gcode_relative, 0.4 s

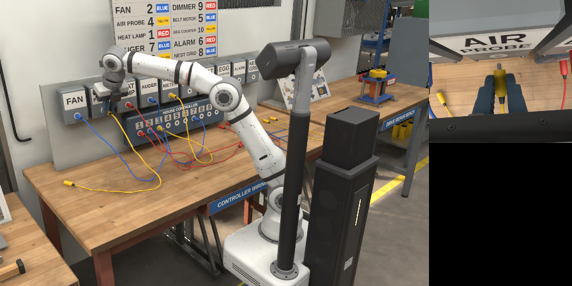R 601 359 223, 44 0 -90, -1 -100 0, 14. Base. Camera -616 932 661, 68 -61 -40, -67 -75 1

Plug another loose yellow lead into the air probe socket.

G91 G1 X10.2 Y-0.3 Z0.9 A0.0 B0.0 C0.0 S0.0
